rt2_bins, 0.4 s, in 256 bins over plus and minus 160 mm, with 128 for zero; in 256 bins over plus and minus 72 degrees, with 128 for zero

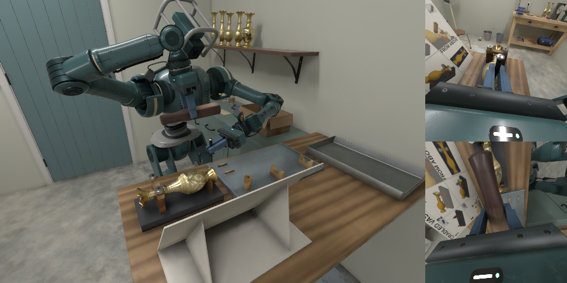R 375 -218 1169, 11 16 -98, -97 24 -7, 38. L 399 -151 1022, -14 -95 -27, -98 17 -9, 8. Base. Camera 861 -568 1379, -65 60 -46, 67 74 2

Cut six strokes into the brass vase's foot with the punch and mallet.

0 134 126 130 123 132 128 252 133 127 121 128 133 127 254 128 128 128
